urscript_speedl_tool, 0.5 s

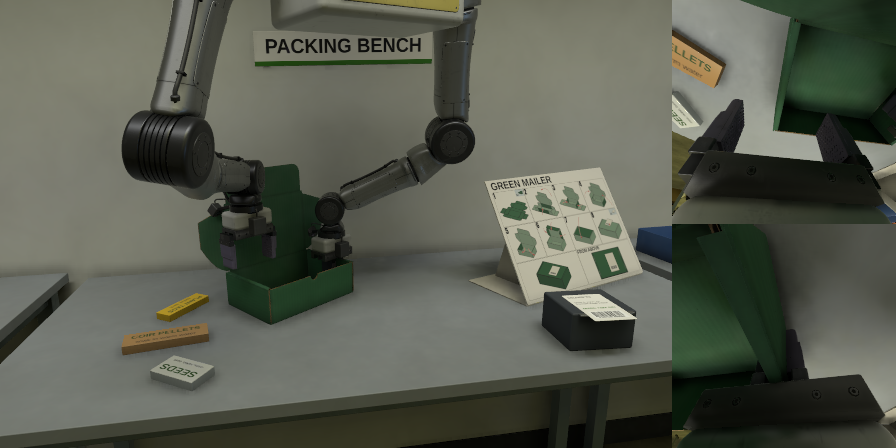R -20 414 1164, 0 100 0, 72 0 70, 9. L -195 309 997, 0 100 0, 72 0 70, 90. Base. Camera 1245, -1 24 97, 100 3 0

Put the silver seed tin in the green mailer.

speedl(in_tool([0.000, 0.000, 0.000, 0.00, 0.00, 0.00]), a=5) # right
rq_move(232) # right
speedl(in_tool([0.000, 0.000, 0.000, 0.00, 0.00, 0.00]), a=5) # left
rq_move(11) # left
set_base([0.017, 0.043, -0.265])
